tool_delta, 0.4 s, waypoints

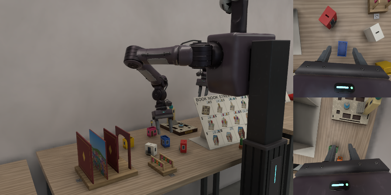R 385 320 1661, -19 97 -18, -71 -1 71, 37. L 94 441 1280, 13 94 -32, -93 0 -38, 65. Base. Camera 532, 0 19 98, 100 2 0

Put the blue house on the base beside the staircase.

R462469489485505556500 L500500500 B500500500
